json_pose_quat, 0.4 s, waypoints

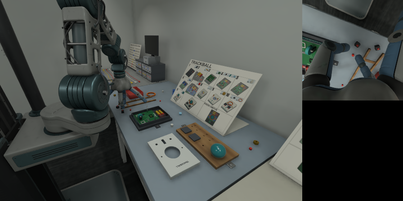R 329 119 865, 0 0 -100, 40 92 0, 26, tips 0 -23 158, 124 0 138, 0 23 158, -124 0 138. Base. Camera 185 -572 1224, 37 81 -45, 90 -43 -2
{"arm": {"position": [0.329, 0.119, 0.865], "rotation": [0.000, 0.204, 0.979, -0.001], "gripper": 0.026, "thumb": [0.000, -0.023, 0.158], "index": [0.124, 0.000, 0.138], "middle": [0.000, 0.023, 0.158], "ring": [-0.124, 0.000, 0.138]}, "base": [0.000, 0.000, 0.000]}

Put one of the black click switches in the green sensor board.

{"arm": {"position": [0.323, 0.132, 0.855], "rotation": [0.001, 0.136, 0.991, -0.001], "thumb": [0.000, -0.022, 0.157], "index": [0.124, 0.000, 0.139], "middle": [0.000, 0.023, 0.157]}}
